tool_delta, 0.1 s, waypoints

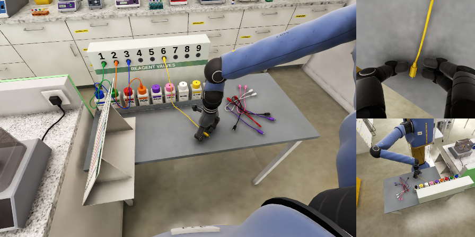R 134 705 489, 0 100 0, 64 0 77, 27, tips 0 -26 158, 15 25 159, -15 24 159. Base. Camera 1507, 0 77 64, 100 0 0

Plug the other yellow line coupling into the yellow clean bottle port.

R499502500500500497489t500505501i500494501m500494501 B500500500
